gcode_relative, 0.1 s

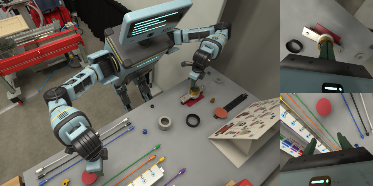R 536 -503 181, 0 0 -100, -90 44 0, 70. L 412 172 120, 0 0 -100, -30 96 0, 2. Base. Camera 818 -472 884, -54 34 -77, 57 82 -4

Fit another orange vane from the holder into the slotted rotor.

T2 G91 G1 X-0.1 Y0.0 Z-1.2 A0.2 B-0.2 C-0.2 S0.0
